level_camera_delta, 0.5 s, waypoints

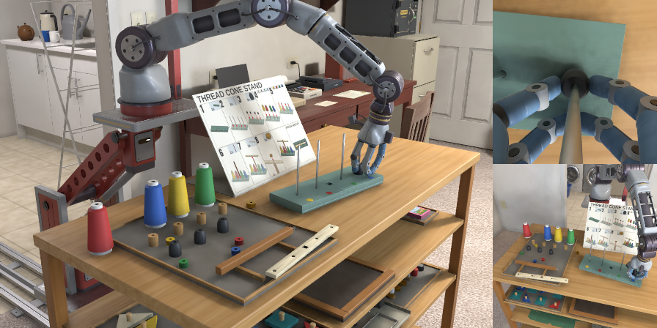R 338 517 1487, -17 98 13, 67 1 74, 21, tips 19 -18 146, 18 19 146, -18 6 142, -18 -6 142. Base. Camera 564, 0 32 95, 100 0 0

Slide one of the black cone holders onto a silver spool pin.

R500500500500500500516t500492500i500508500m500515503r500485503 B500500500
